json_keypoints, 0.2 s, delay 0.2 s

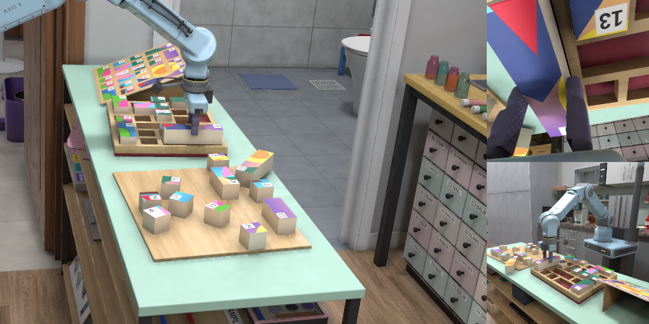R 669 217 69, 0 1 -100, -18 98 1, 39. Base. Camera 678 -1659 763, 6 92 -39, 99 -3 10
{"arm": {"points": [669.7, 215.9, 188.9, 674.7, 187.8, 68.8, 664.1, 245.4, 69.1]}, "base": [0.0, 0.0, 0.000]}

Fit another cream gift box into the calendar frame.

{"arm": {"points": [669.8, 216.1, 182.4, 674.3, 190.8, 62.3, 664.7, 242.7, 62.5]}, "base": [0.0, 0.1, 0.000]}
